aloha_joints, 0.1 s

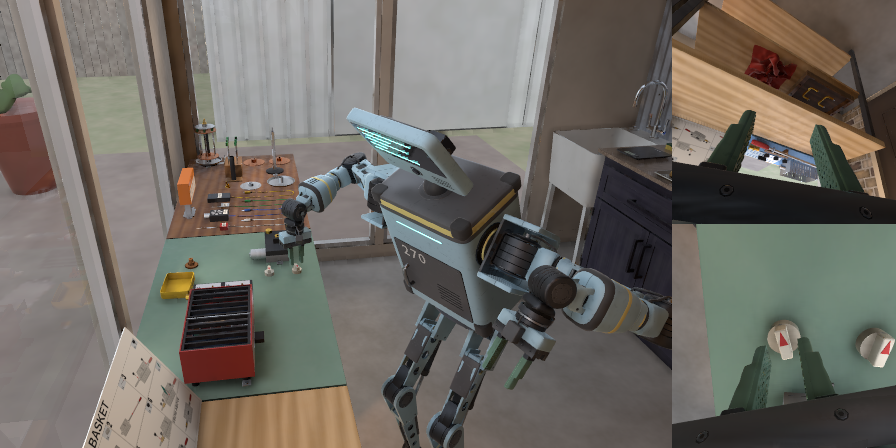R joints 119 120 -115 124 -104 74 -73, 208 -548 850, 0 0 -100, 98 -19 0, 28. L joints 143 105 -94 136 -88 85 -159, 356 432 1087, 49 -9 -87, 19 98 0, 54. Torso joints 438. Base. Camera 1123 873 1840, -55 -71 -45, -79 62 0
[2.492, 1.838, -1.637, 2.369, -1.535, 1.480, -2.778, 0.49, 2.068, 2.098, -2.016, 2.166, -1.817, 1.299, -1.271, 0.25, 0.438, 0.000, 0.000, 0.000]

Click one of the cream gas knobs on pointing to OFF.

[2.491, 1.837, -1.639, 2.368, -1.536, 1.479, -2.778, 0.49, 2.056, 2.076, -2.071, 2.147, -1.847, 1.235, -1.262, 0.25, 0.439, 0.000, 0.000, 0.000]
